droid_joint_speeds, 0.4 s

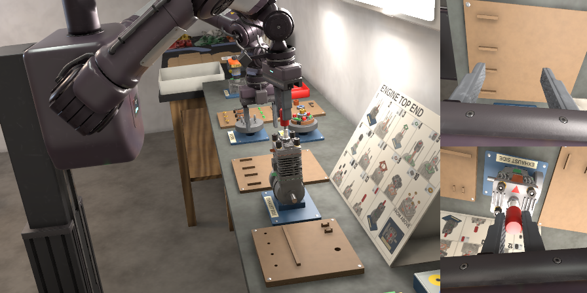R joints 129 8 -115 90 -71 37 155, 476 3 243, 1 0 -100, -28 96 0, 19. L joints 125 49 -131 112 -70 15 58, 454 254 129, 0 0 -100, 100 1 0, 69. Torso joints 753. Base. Camera 278 -1108 630, 3 93 -38, 99 -8 -11

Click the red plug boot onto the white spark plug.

[-0.04, 0.01, -0.01, 0.02, 0.02, -0.04, 0.01, 1.00, 0.00, 0.00, 0.00, 0.00, 0.00, 0.00, 0.00, 0.37, 0.000, 0.000, 0.000, 0.000]
